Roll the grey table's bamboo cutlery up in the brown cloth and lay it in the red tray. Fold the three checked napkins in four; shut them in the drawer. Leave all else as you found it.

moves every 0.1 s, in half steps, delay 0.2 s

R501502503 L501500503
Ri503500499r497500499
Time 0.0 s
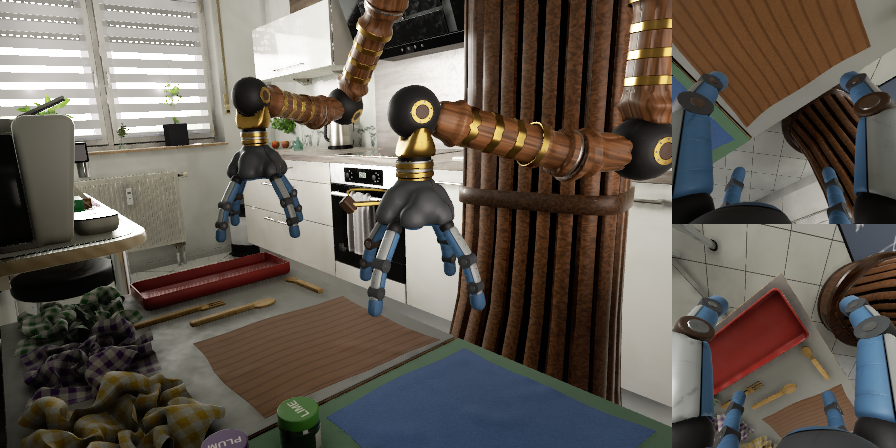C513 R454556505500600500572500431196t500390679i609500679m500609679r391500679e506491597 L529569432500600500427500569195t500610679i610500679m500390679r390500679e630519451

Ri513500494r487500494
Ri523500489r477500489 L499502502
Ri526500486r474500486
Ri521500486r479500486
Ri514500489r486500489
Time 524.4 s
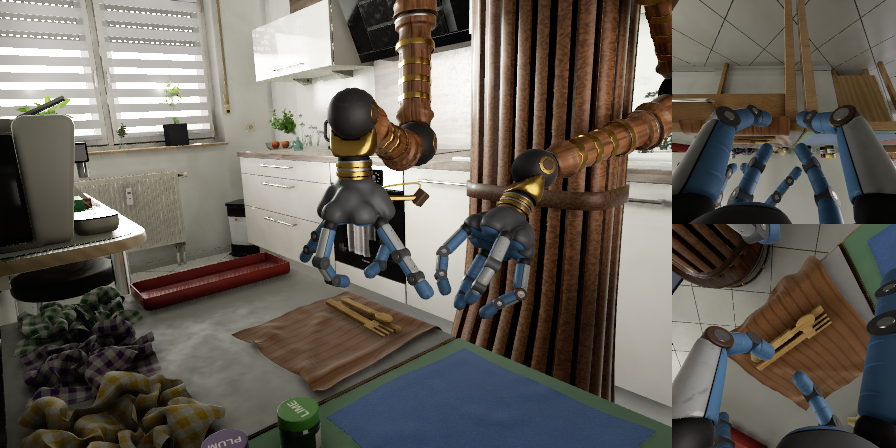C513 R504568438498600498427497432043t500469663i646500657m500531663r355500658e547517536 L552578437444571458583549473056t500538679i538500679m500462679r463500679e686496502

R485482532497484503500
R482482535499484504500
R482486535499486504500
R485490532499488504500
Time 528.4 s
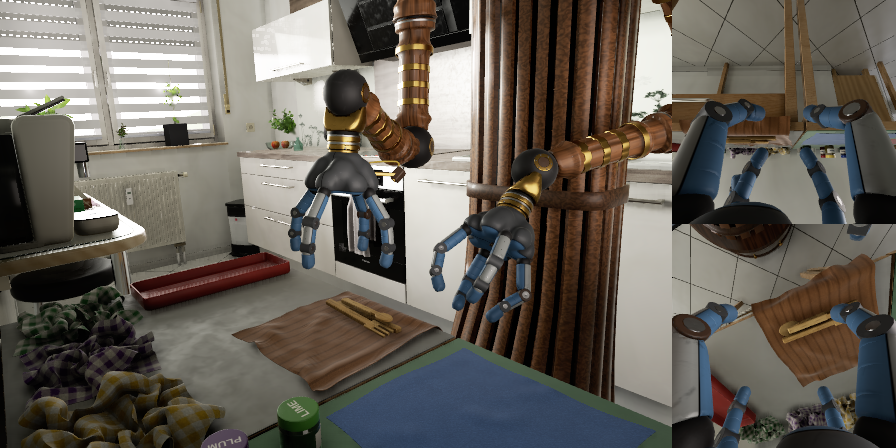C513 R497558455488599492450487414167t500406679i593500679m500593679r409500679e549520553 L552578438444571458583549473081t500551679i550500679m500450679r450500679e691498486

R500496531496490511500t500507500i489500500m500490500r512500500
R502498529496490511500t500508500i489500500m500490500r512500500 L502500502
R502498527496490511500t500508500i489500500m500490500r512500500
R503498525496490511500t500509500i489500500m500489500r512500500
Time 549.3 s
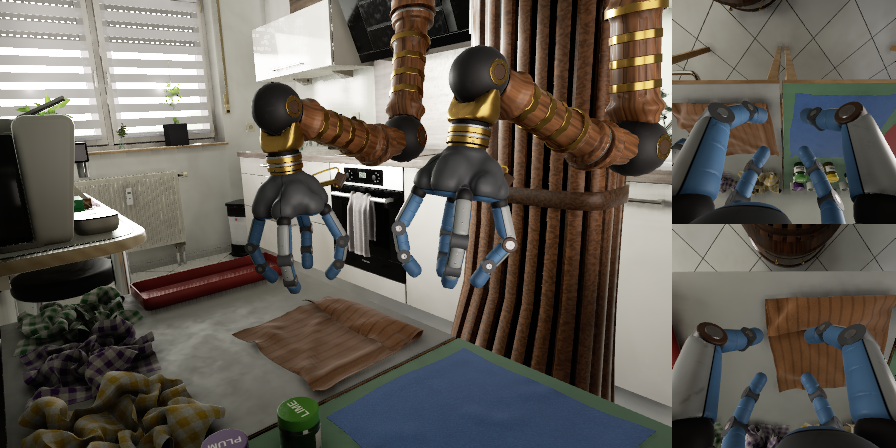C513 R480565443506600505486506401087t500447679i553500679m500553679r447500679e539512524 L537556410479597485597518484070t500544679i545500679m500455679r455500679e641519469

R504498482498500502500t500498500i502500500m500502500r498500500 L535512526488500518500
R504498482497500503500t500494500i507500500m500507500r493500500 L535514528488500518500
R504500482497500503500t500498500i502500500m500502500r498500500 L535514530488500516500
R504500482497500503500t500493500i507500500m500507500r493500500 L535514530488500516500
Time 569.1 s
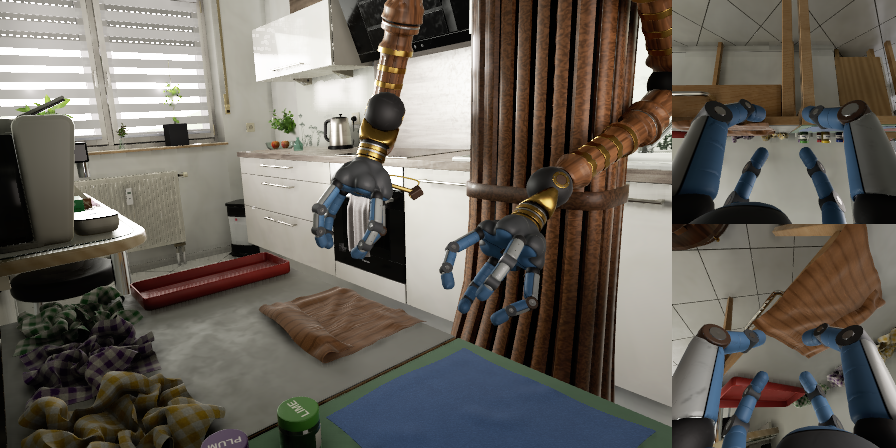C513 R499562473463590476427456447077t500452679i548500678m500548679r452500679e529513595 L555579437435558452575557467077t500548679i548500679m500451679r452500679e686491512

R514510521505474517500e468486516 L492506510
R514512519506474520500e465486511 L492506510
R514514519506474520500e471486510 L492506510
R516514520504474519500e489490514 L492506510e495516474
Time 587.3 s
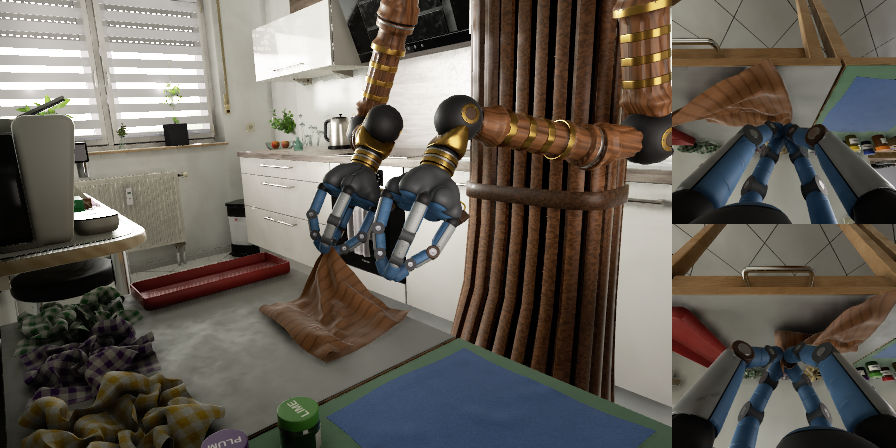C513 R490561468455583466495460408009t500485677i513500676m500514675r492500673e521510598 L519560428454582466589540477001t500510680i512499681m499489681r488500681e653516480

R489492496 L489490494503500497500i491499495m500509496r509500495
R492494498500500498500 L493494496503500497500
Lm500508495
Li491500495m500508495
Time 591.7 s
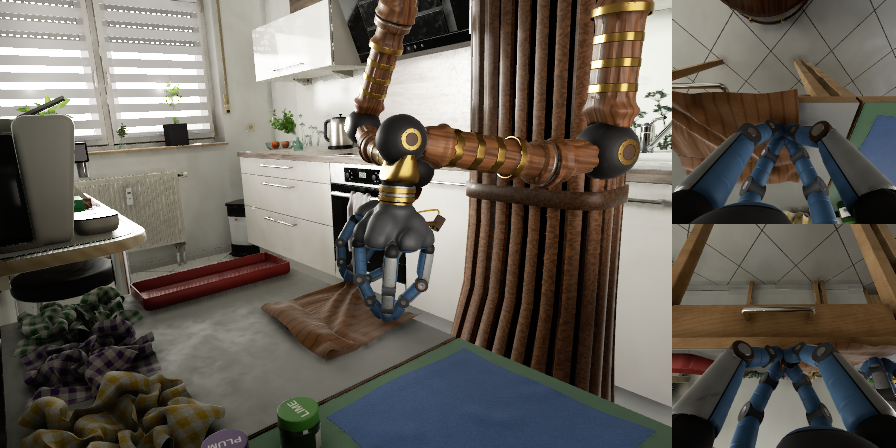C513 R502580477443571459501450413009t500485677i513500676m500514675r492500673e521506607 L517579431488599492598510485002t500511678i512500680m500489679r488500679e625520468

Lt500497500i491500499m500507501r507500501
Lt500495499m500508499r508500500
Lt500494498m501509497r510499497
L502504502t500492499i491500496
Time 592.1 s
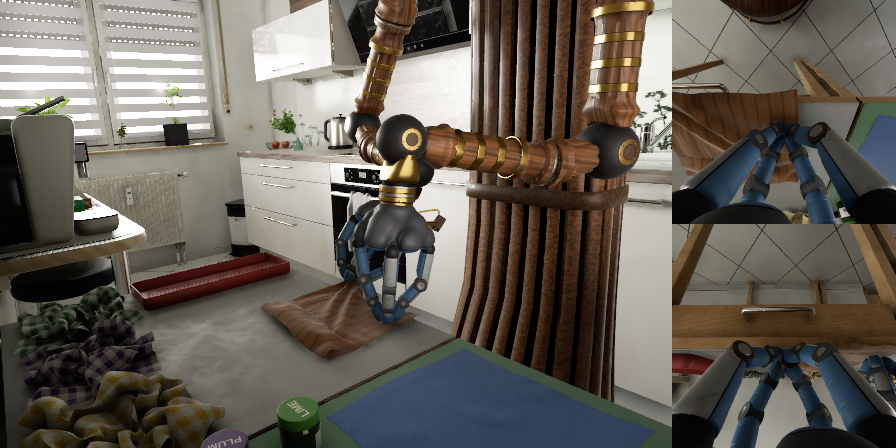C513 R502580477443571459501450413009t500485677i513500676m500514675r492500673e521506607 L517579431488599492598510485003t500512681i511500684m499489683r487500684e625520468

L500506502t500491499
Lt500491498i490500496m500509496r509500496
L500506502t500489493i482500491m500518492r519500492
Lt500485489i474501486m500526487r526501487
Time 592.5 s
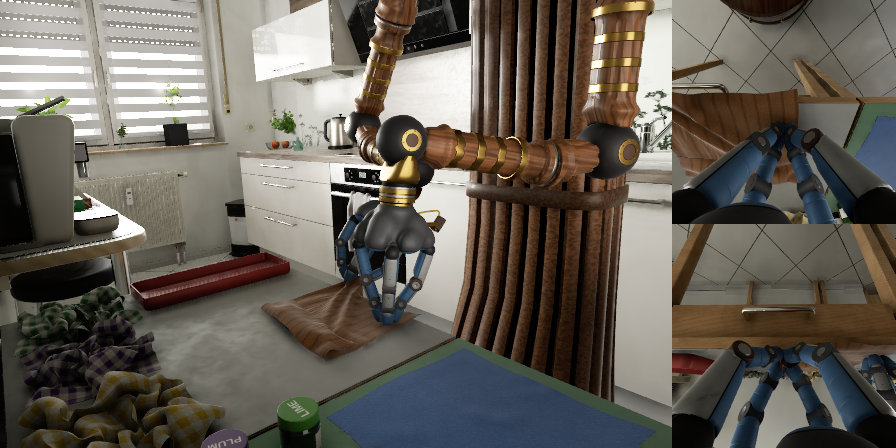C513 R502580477443571459501450413009t500485677i513500676m500514675r492500673e521506607 L517579431488599492598510485001t500509683i511499684m500489684r488499684e625520468

Lt500482488i470501484m500530484r530501484
Lt500482489m500529484r529500484
hold
hold
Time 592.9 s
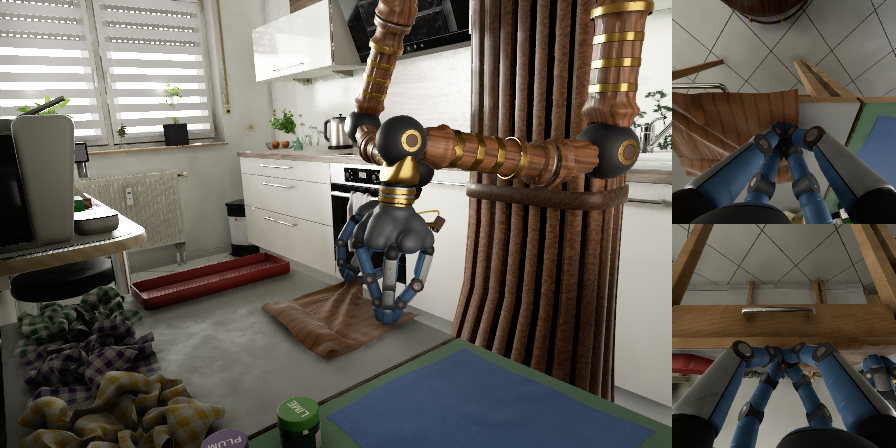C513 R502580477443571459501450413009t500485677i513500676m500514675r492500673e521506607 L516580431488599492598510485000t500510681i510500684m500491683r490500683e625520468

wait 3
L503504503
L505504503
L509504504
L511504504
L511506504
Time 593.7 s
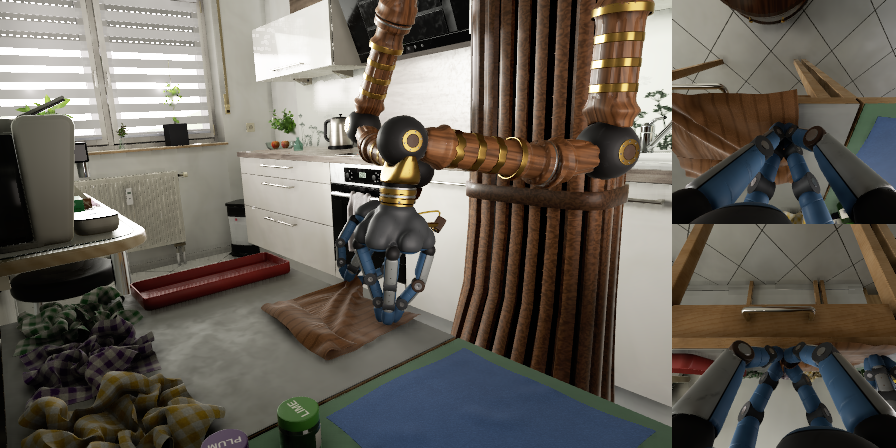C513 R502580477443571459501450413009t500485677i513500676m500514675r492500673e521506607 L517580431488599492598510485000t500510681i510500684m500491683r491500683e626520468

L511506504
L511506504
L511506504
L512506502
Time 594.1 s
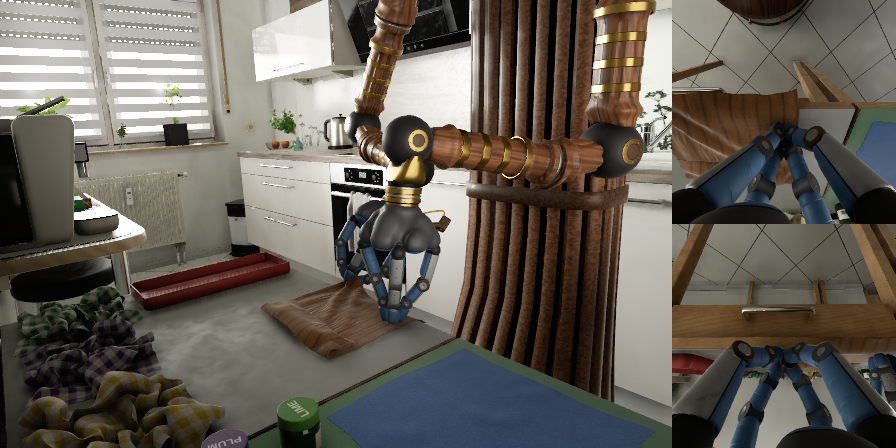C513 R502580477443571459501450413009t500485677i513500676m500514675r492500673e521506607 L519580431488599492598511485000t500510681i510500684m500491683r490500683e627520469

L509506504
hold
hold
hold
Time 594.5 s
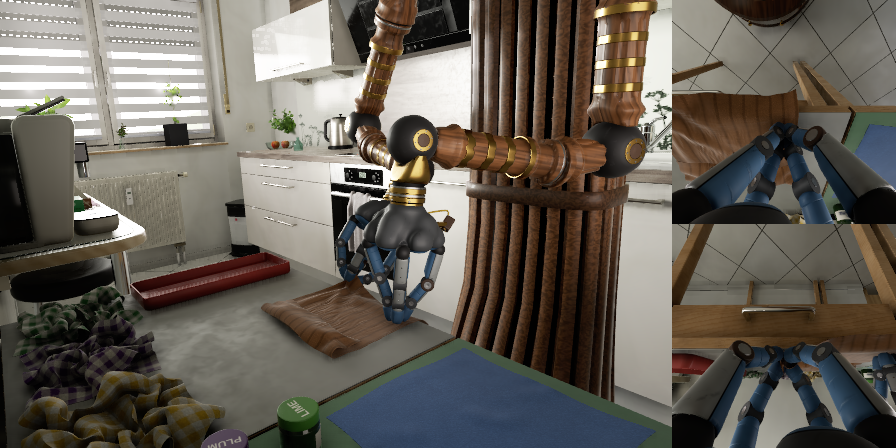C513 R502580477443571459501450413009t500485677i513500676m500514675r492500673e521506607 L521580432488599492598511485000t500510681i510500684m500491683r490500683e629520470

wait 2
L503492503498500502500
L505484505495500505500
L503480507492500507500
L503480507495500505500
L503488505497500503500
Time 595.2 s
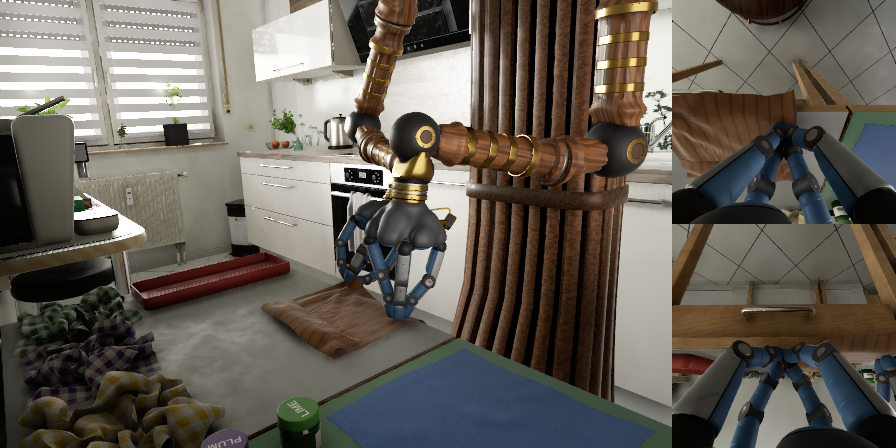C513 R502580477443571459501450413009t500485677i513500676m500514675r492500673e521506607 L521578432486599490598512485000t500510681i510500684m500491683r491500683e631520471

Lt500496498i493500497m500506498r507500498
Li496500495m500503495r504500495
Lm500504495
Lt500495497r505500495
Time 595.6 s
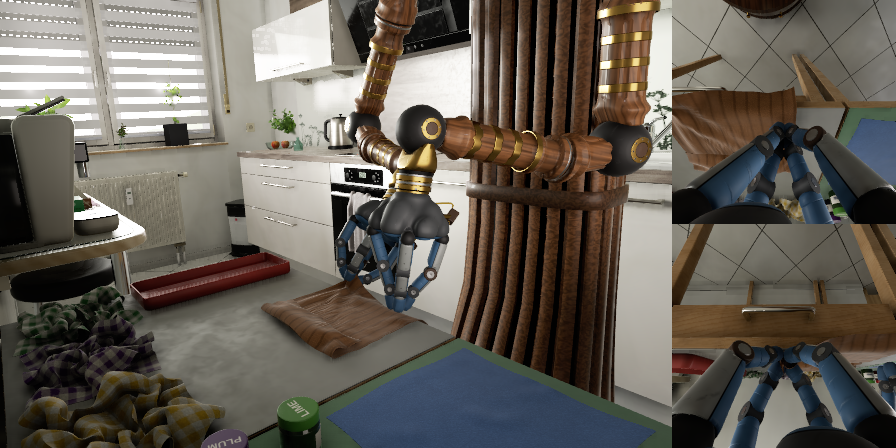C513 R502580477443571459501450413009t500485677i513500676m500514675r492500673e521506607 L522575432484598488598514484000t500510682i510500684m500490684r490500683e633520472

Lt500495497i493500495m500507496r507500495
Li492501496m500508496r508501496
Li491501495r508501495
Lm500509495r509501495
hold
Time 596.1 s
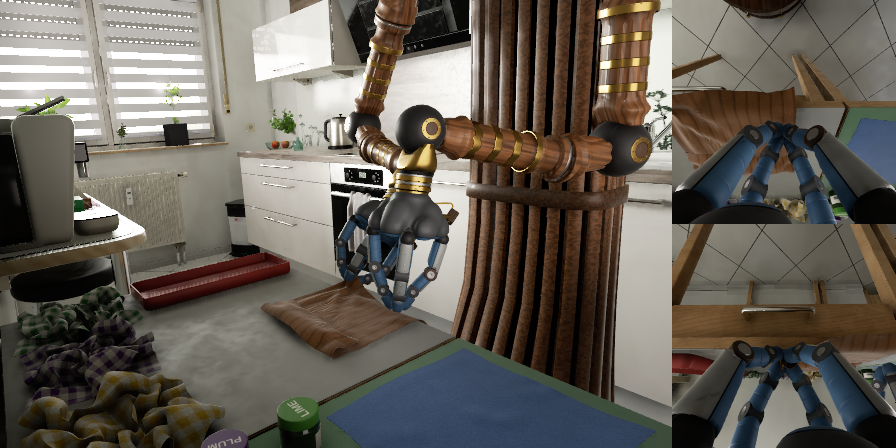C513 R502580477443571459501450413009t500485677i513500676m500514675r492500673e521506607 L522575432484598488598514484001t500509680i512499682m500489681r488499682e633520472

Lt500496497i491500495m499509495
Lr509500495
L502500502t500497498i493500496m499507496r507500496
L505498505497500503500t500512501i508500499m500492499r492500499
L509494508495500505500t500530502i529500500m500471500r470500501
L512492511492500509500t500541500i535500499m500465499r460500499
L516490514492500510500t500529498i532500498m500468498r471500498
L517488514491500514500t500516497i519500498m500481498r482501497
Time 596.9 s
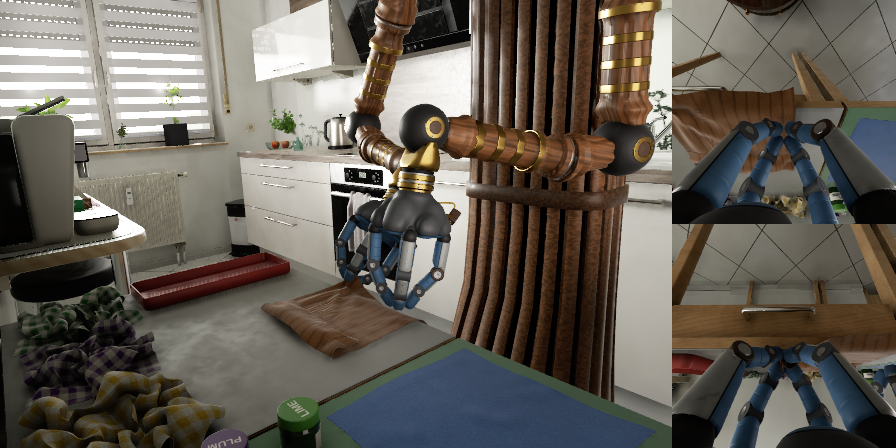C513 R502580477443571459501450413009t500485677i513500676m500514675r492500673e521506607 L522574433482597486597516484021t500522681i520499680m500481680r480499681e635520473

L519490516488500516500t500505499
L521494517486500516500i504501500r496501500
L519496518488500516500i501501500r499500500
L517498516488500516500
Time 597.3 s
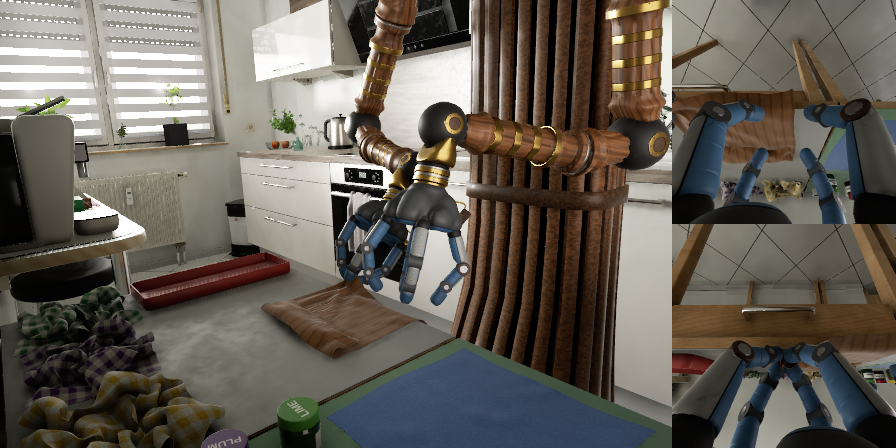C513 R502580477443571459501450413009t500485677i513500676m500514675r492500673e521506607 L526571435471593478595526483084t500552679i551499679m500449679r448500679e650517479

L517502514488500516500
L517504514488500516500
L519506516486500516500
L519510516486500516500
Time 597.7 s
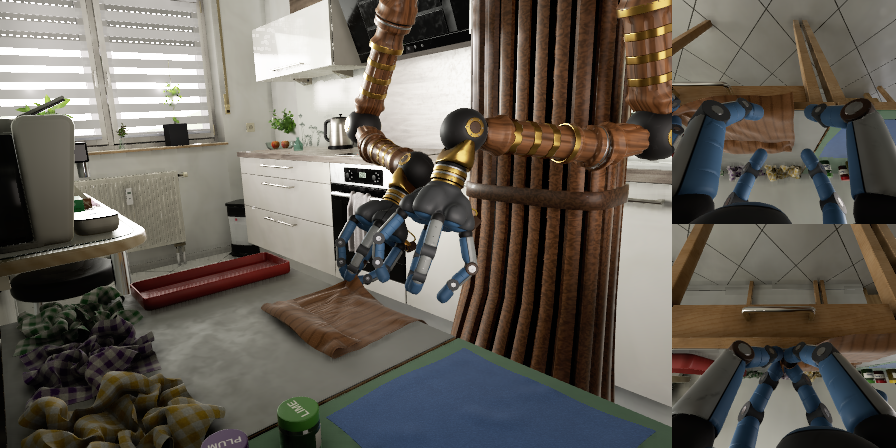C513 R502580477443571459501450413009t500485677i513500676m500514675r492500673e521506607 L530571438460587470591535480084t500552679i552500679m500448679r448500679e662513484

L519514516488500516500
L517518516488500516500
L517520514488500516500
L514522511488500516500
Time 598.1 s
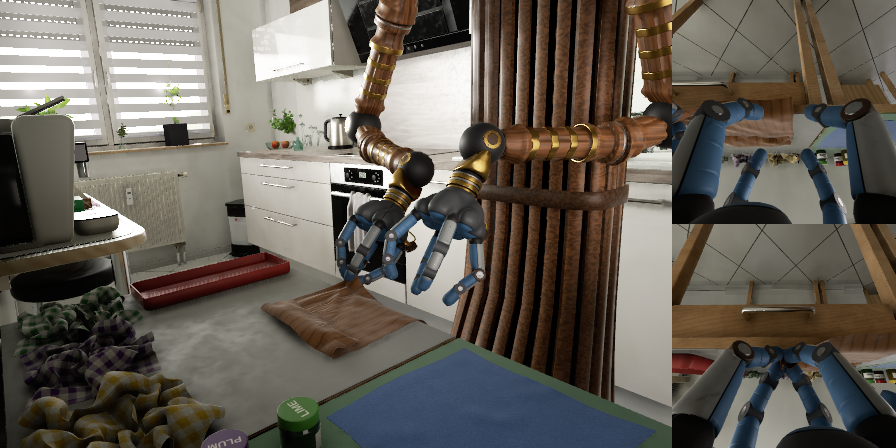C513 R502580477443571459501450413009t500485677i513500676m500514675r492500673e521506607 L533572440450578463587544476084t500552679i552500679m500448679r448500679e672508489

L510522510489500514500
L507524508489500512500
L503526505492500509500
L501530504497500505500
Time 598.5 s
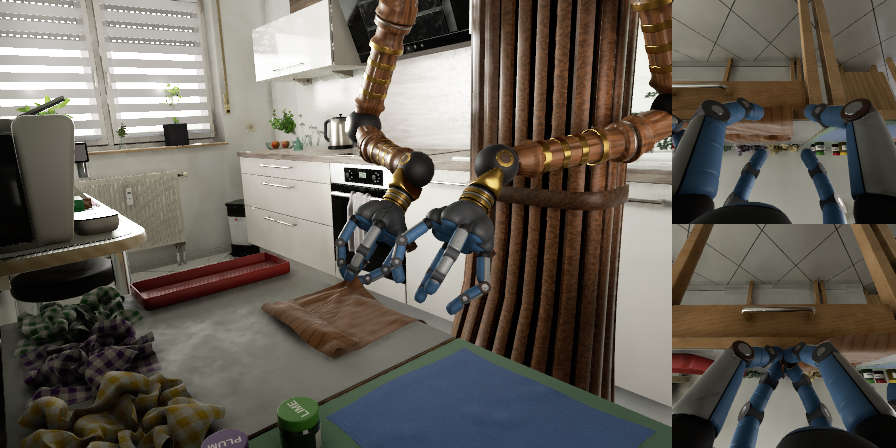C513 R502580477443571459501450413009t500485677i513500676m500514675r492500673e521506607 L536576442443570457582550473084t500552679i552500679m500448679r448500679e677505492

L502534502497500503500
L500534502
L500530502500500502500
L500524502500500502500
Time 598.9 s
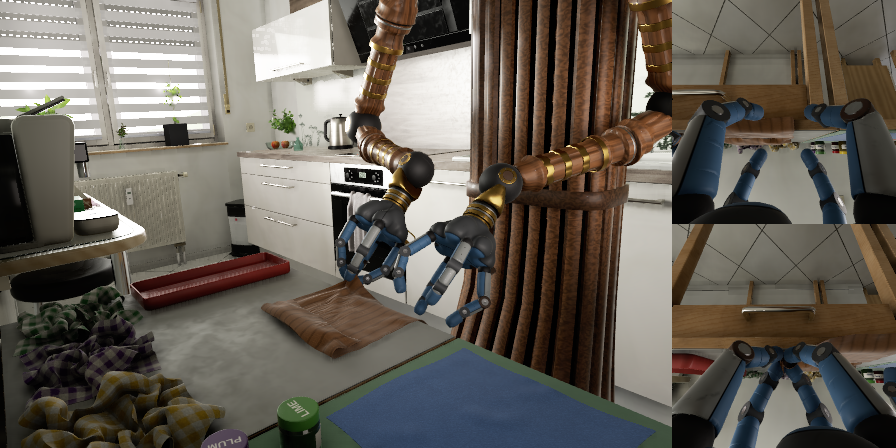C513 R502580477443571459501450413009t500485677i513500676m500514675r492500673e521506607 L536582442440565455580553471084t500552679i552500679m500448679r448500679e676504496

L502518502
hold
hold
L498502502
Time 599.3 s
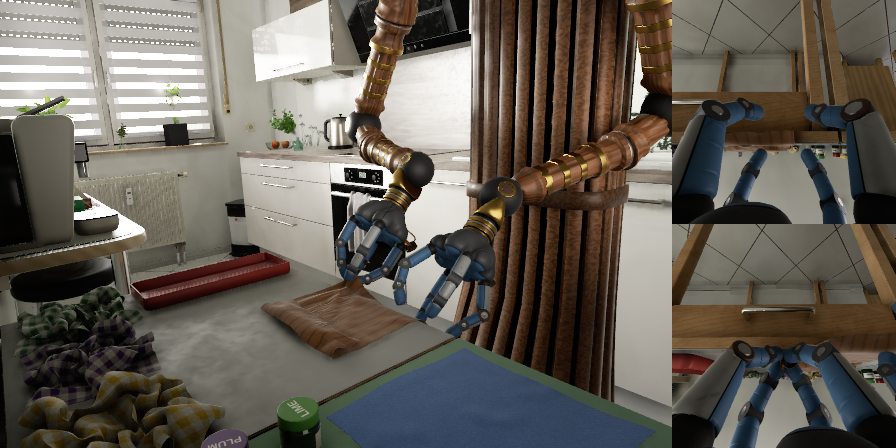C513 R502580477443571459501450413009t500485677i513500676m500514675r492500673e521506607 L535588442439565454579554471084t500552679i552500679m500448679r448500679e674505497

L492502498
L489502494
L486500491
L482500490
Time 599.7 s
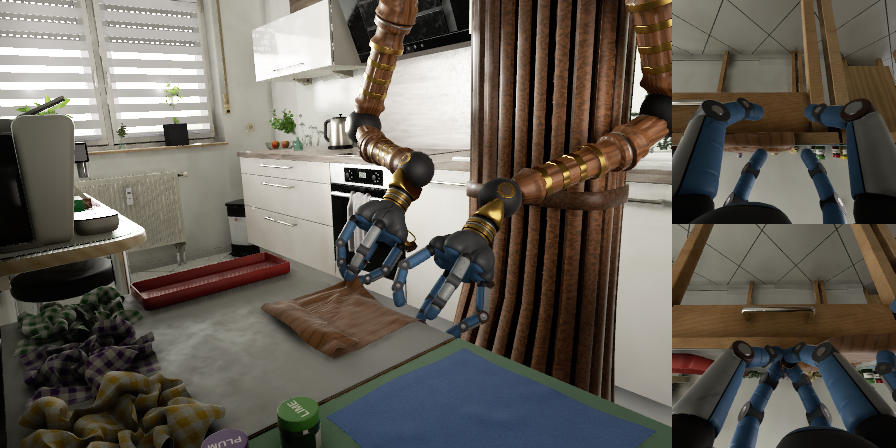C513 R502580477443571459501450413009t500485677i513500676m500514675r492500673e521506607 L535588442439565454579554471084t500552679i552500679m500448679r448500679e674505496

L480502488498500502500
L480502488
L480502488
L482502488
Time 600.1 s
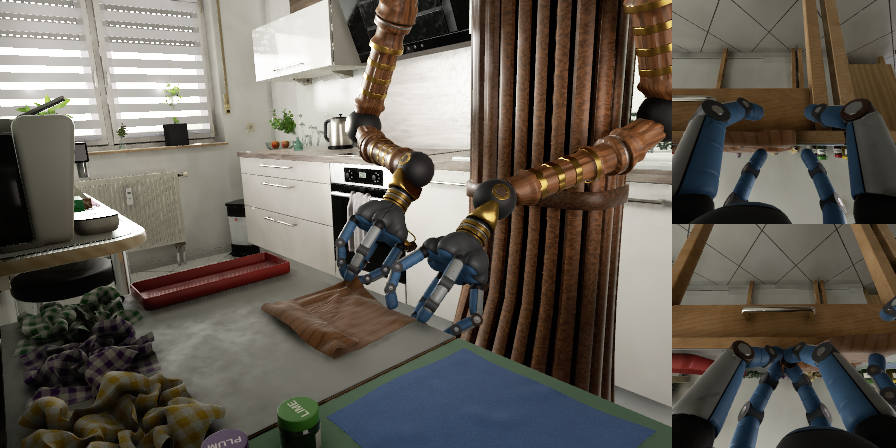C513 R502580477443571459501450413009t500485677i513500676m500514675r492500673e521506607 L531588439439564454579554470084t500552679i552500679m500448679r448500679e671507494

L486502491
L489502494
L493502496
L496500501500502500500
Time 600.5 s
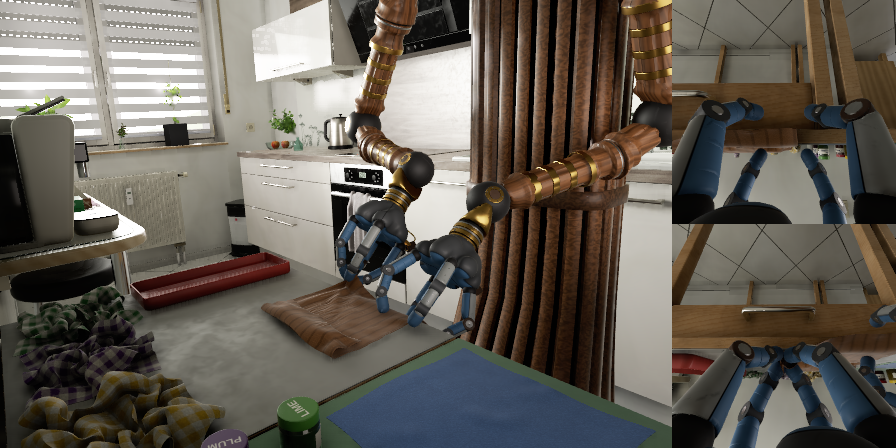C513 R502580477443571459501450413009t500485677i513500676m500514675r492500673e521506607 L527588435438564454579554470084t500552679i552500679m500448679r448500679e667509491

hold
L502502502500500500500
L502502502
Lt500497500i497500500m500502500r503500500
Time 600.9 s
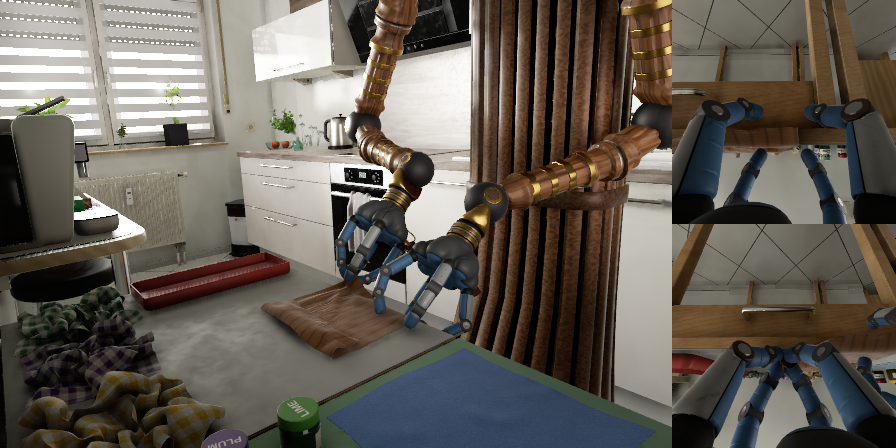C513 R502580477443571459501450413009t500485677i513500676m500514675r492500673e521506607 L525588435438564454578554470084t500552679i552500679m500448679r448500679e666510490

L501498504t500497499i496500499m500503499r504500499
L503494505t500494498i491500498m500509498r509500498
L505494505t500496500i497500500m500504500r503500500
L505494505i497500501m500503501r503500501
L505494505t500498501i498500501m500502501r502500501
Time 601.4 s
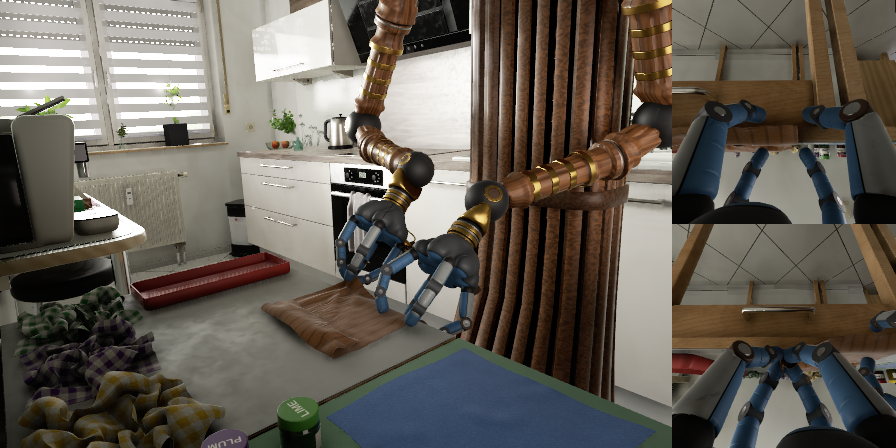C513 R502580477443571459501450413009t500485677i513500676m500514675r492500673e521506607 L526587435438564454578554470074t500547677i546500678m500453677r454500678e667510491

L505494505t500496501i496500501m500503501r504500501
L503496505t500496500i496500500m500504500r504500500
L503494505t500498499i497500499r503500499
L503494507t500494498i491500497m500509497r509500497
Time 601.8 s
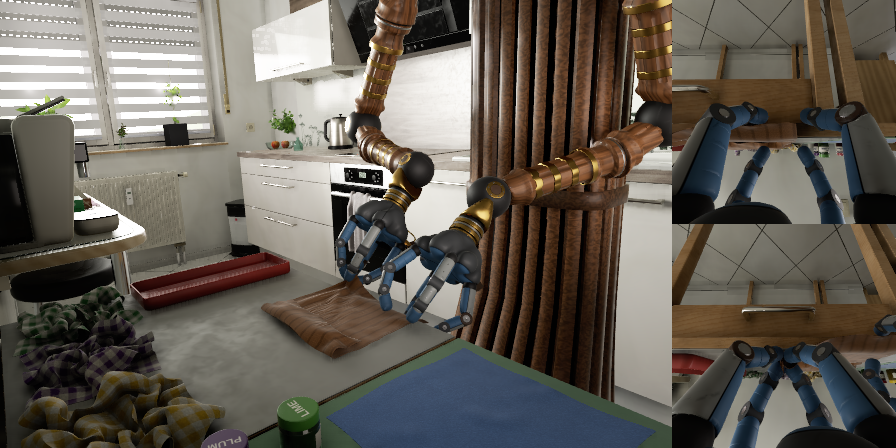C513 R502580477443571459501450413009t500485677i513500676m500514675r492500673e521506607 L527585436438564454578554470068t500544679i543500679m500456679r456500679e668509491

L505494507t500496500i496500500m500504500r504500500
L505496505m500503501
L505496505t500498501i498500501m500502501r501500501
L505494505t500497501i497500501m500504501r503500501
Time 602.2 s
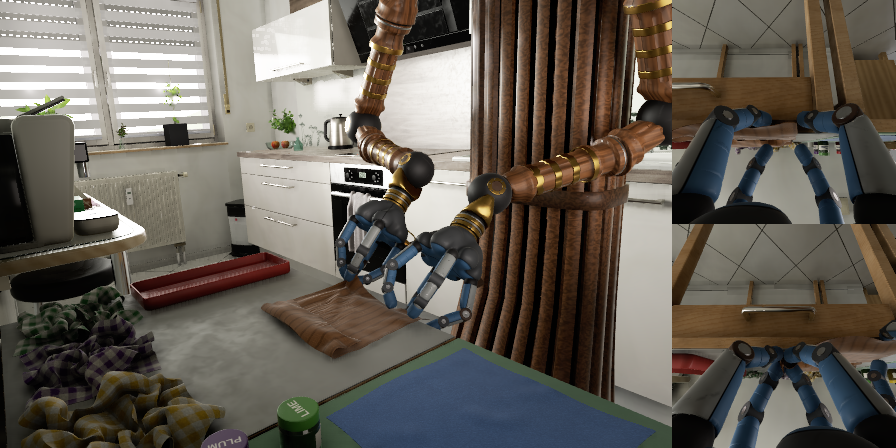C513 R502580477443571459501450413009t500485677i513500676m500514675r492500673e521506607 L528584436438564454578554470056t500538678i537500678m500462678r462500678e669509491

L505494505t500496500i496500500m500505500r504500500
L505496507t500495500i495500500m500505500r504500500
L505496507t500495500i495500500m500506500r505500500
L505496505t500496500i495500500m500505500r505500500
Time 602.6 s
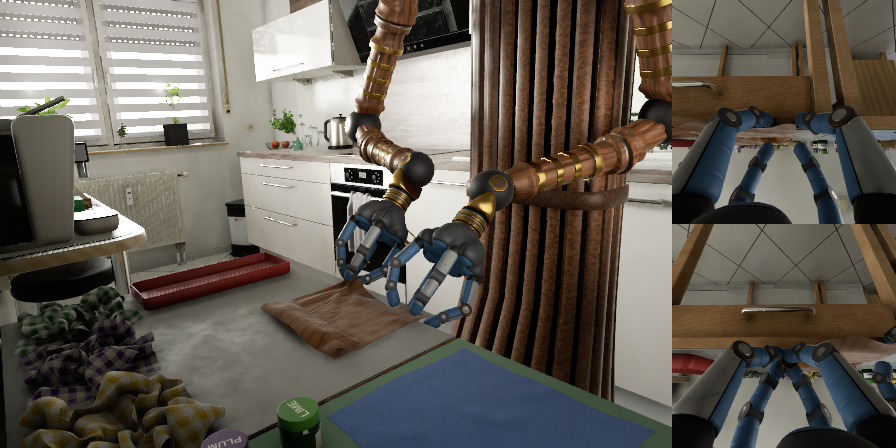C513 R502580477443571459501450413009t500485677i513500676m500514675r492500673e521506607 L529582437438564454578554470047t500534679i533500679m500467679r466500679e671508492

L505496505t500495500i495500500m500505500r505500500
L505494507t500495500i495500500m500505500r505500500
L505494507t500495500i496500500r505500500
Lt500498499i496500498m500505498r504500498
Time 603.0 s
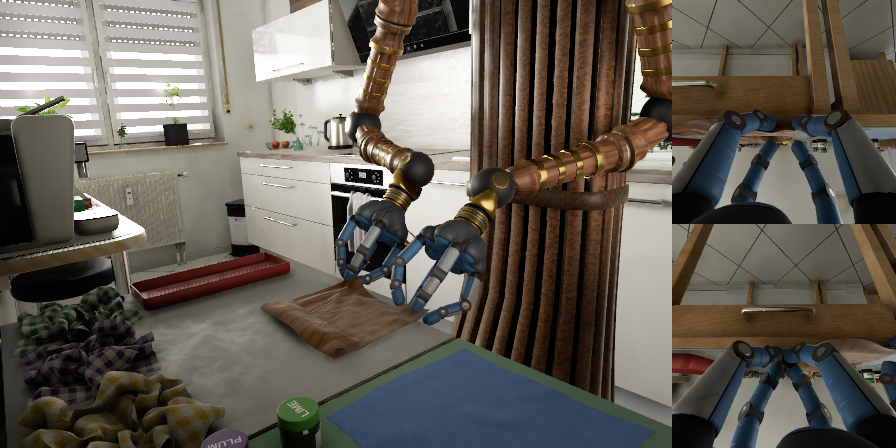C513 R502580477443571459501450413009t500485677i513500676m500514675r492500673e521506607 L530581438438564454578554470037t500529679i528500679m500472679r471500679e672507492

Lt500494497i490500495m500510495r510500495
Lt500499499i498500499m500502499r502500499
Lt500496499i495500499m500505498r505500499
Lt500494497i492500496m500509496r508500496
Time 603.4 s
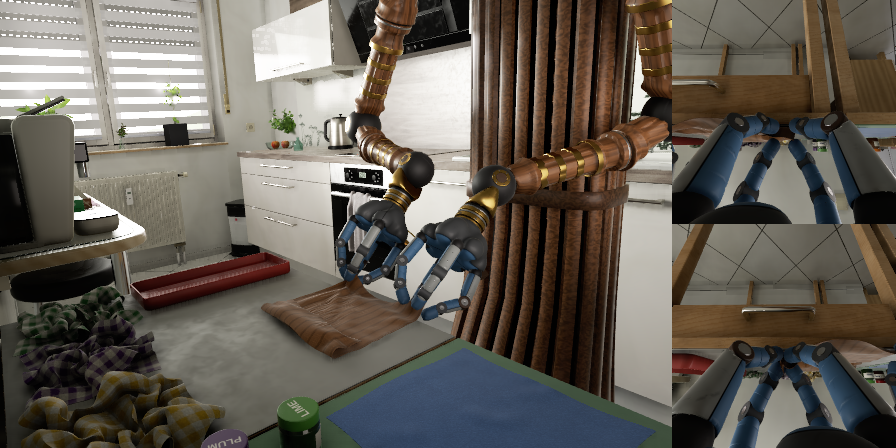C513 R502580477443571459501450413009t500485677i513500676m500514675r492500673e521506607 L530580438438564454578554470022t500522677i520500676m500480676r479500676e672507493

Lt500491496i488500494m500512494r512500494
Lt500505503i507500504m500493504r494500504
Lm500488506r490500506
Li512500506m501487506
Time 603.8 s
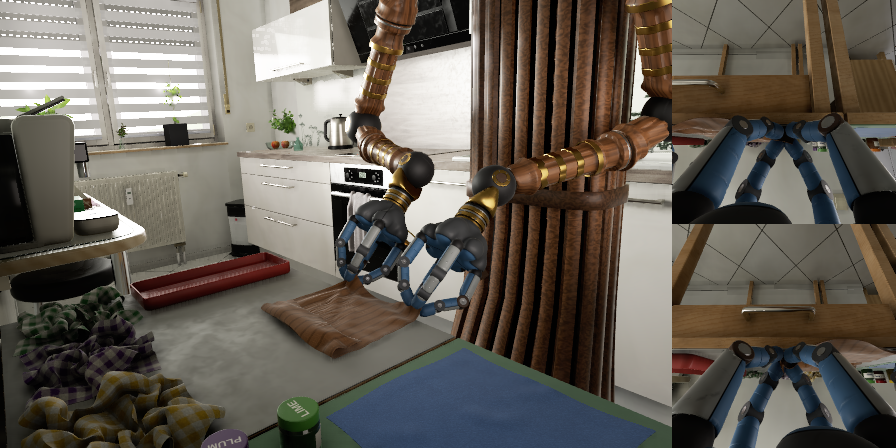C513 R502580477443571459501450413009t500485677i513500676m500514675r492500673e521506607 L530580438438564454578554470009t500516674i514500673m499487673r486500673e672507493

Lt500501500i501500501m500498501r499500501
Lt500495498i492500497m500508497r507500497
L501502504t500498499i496500498m500503498r502500499
Lt500495498i492500496m500507496r507500497
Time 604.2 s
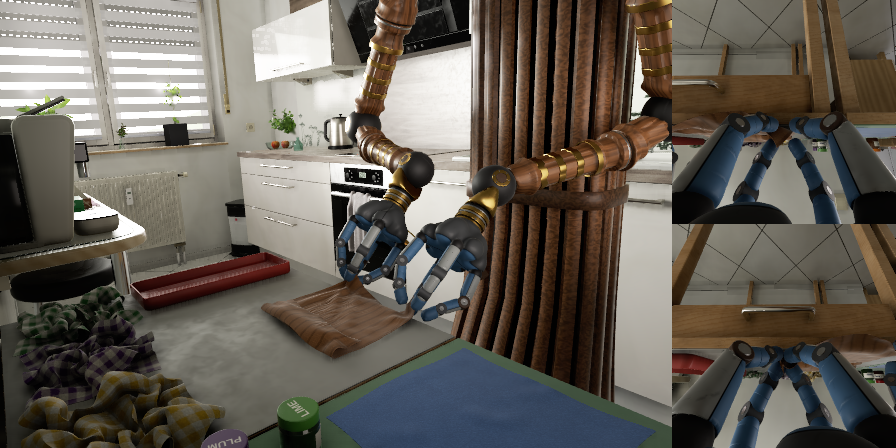C513 R502580477443571459501450413009t500485677i513500676m500514675r492500673e521506607 L530580438438564454578554470025t500523678i522500678m500478678r479500678e672507493

Lt500498502i499500502m500501502r500500502
Li500500502m500500502r500500502
L502504502t500502501i502500501m500497502r498500501
Lt500495497i492500496m500507496r508500496
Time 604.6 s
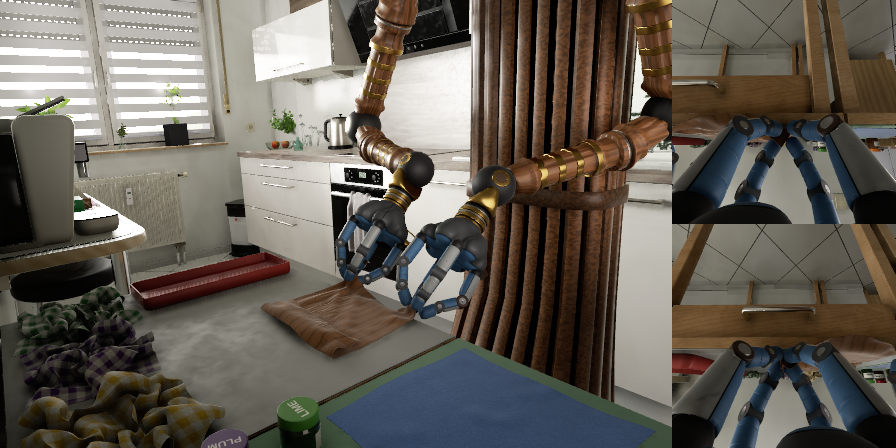C513 R502580477443571459501450413009t500485677i513500676m500514675r492500673e521506607 L530581438438564454578554470018t500519678i518500678m500482678r482500678e672507493

Lt500496500i497500501m500503501r503500501
Lt500497499i497500499m500503499r503500499
Lt500494497i493500496m500507496r507500496
Lt500501500i501500500m500499500r499500500
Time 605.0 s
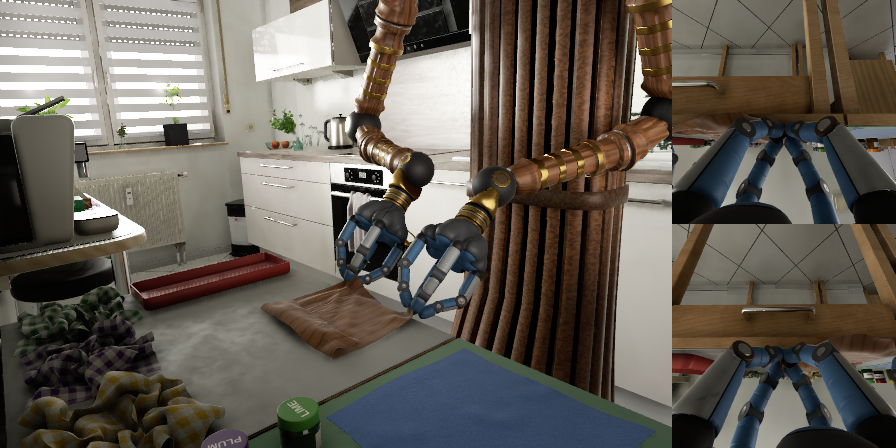C513 R502580477443571459501450413009t500485677i513500676m500514675r492500673e521506607 L530581438438564454578554470012t500516678i515500678m500484678r485500678e672507493

L501502504t500499500i498500500m500503500r502500500
Lt500503502i503500503m501497503r496500503
Lt500498502i499500502m500501502r501500502
Lt500501500i500499500m500501500r499500500
Lt500494497i491500495m500509495r509500495
Lt500499499i499500499m500502499r501500499
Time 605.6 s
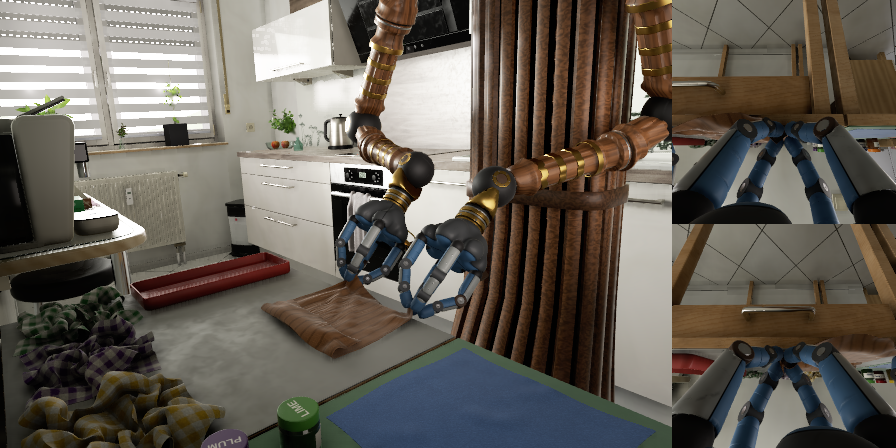C513 R502580477443571459501450413009t500485677i513500676m500514675r492500673e521506607 L530581438438564454578554470010t500515679i514500679m500485679r486500679e672507493

Lt500495499i493500497m500507497r506500498
Lt500491496i487499493m501513493r512500494
Lt500489494i484499490m501516490r515500491
Lt500501502i503499502m501497502r497500503
Lt500499500i498499499m501502499r501500500
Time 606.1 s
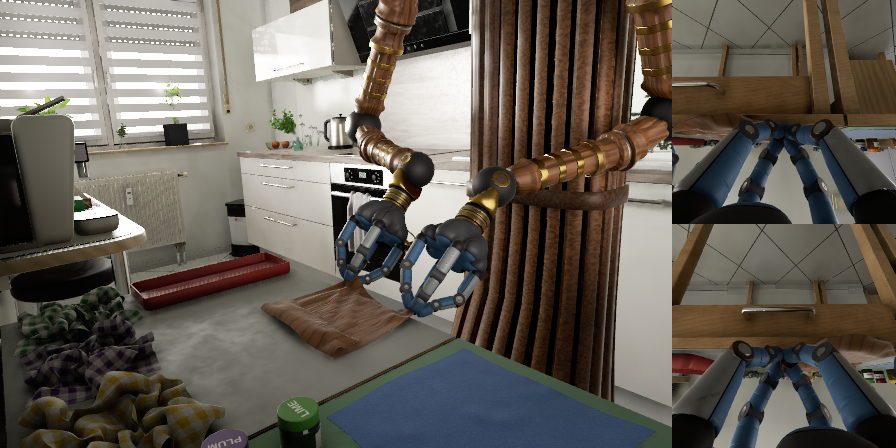C513 R502580477443571459501450413009t500485677i513500676m500514675r492500673e521506607 L530581438438564454578554470003t500511677i511501677m499489677r490500676e672507493

Lt500495497i491499495m501509495r507500496
Lt500488493i483500490m500518490r516500490
Lt500499501i500500501m500501501r500500502
L501504504t500498501i503499501m501497501r501500502
Lt500496501i502499501
Lt500494499r506500500
Lt500493499r507501501
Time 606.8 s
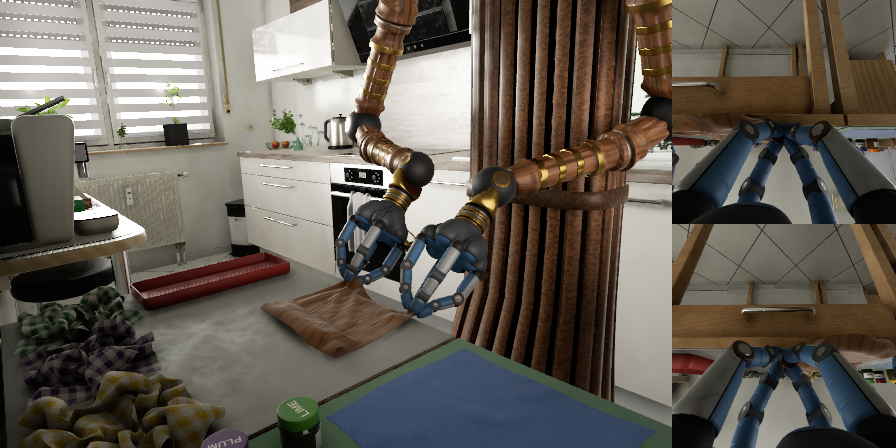C513 R502580477443571459501450413009t500485677i513500676m500514675r492500673e521506607 L530581438438564454578554470006t500512680i513500679m500487679r489500679e672507493

Lt500491500r508501501
Lt500491499i497501499m499503499r510502498
Lt500489493i488501495m499511495r517502493
Lt500485489i481501490m499518491r524503487
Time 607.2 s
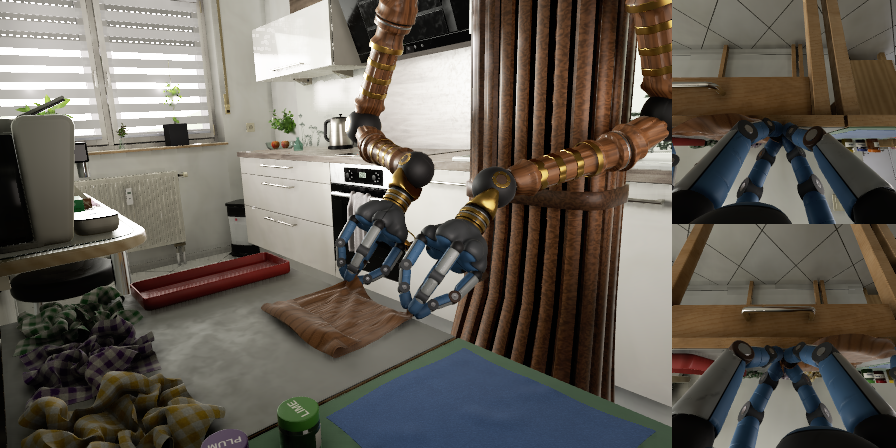C513 R502580477443571459501450413009t500485677i513500676m500514675r492500673e521506607 L530581438438564454578554470005t500510683i515499679m501485679r490498683e672507493

Lt500483488i480500489m499521489r528503485
hold
hold
hold
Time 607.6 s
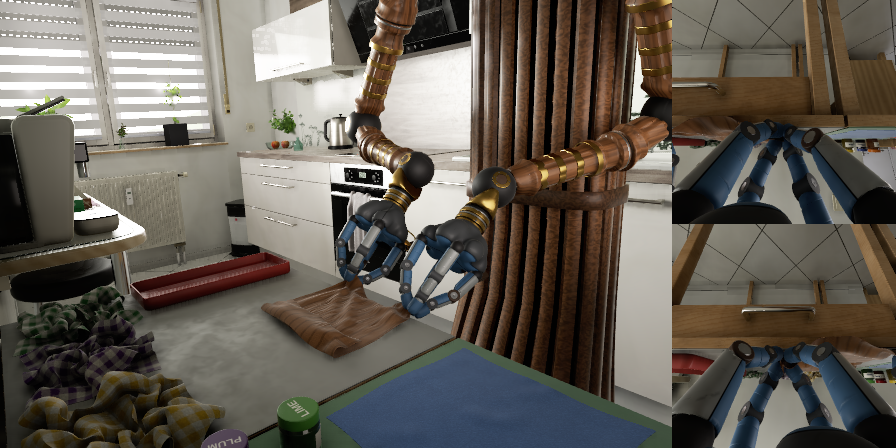C513 R502580477443571459501450413009t500485677i513500676m500514675r492500673e521506607 L530581438438564454578554470001t500508681i511500679m501488679r492498683e672507493

R500498502 L500496500500500498500
R498494502 L498490500
R496488499500498500500 L497484497503500497500
R494484499 L497482495505500495500
R492482498 L493476494506500493500
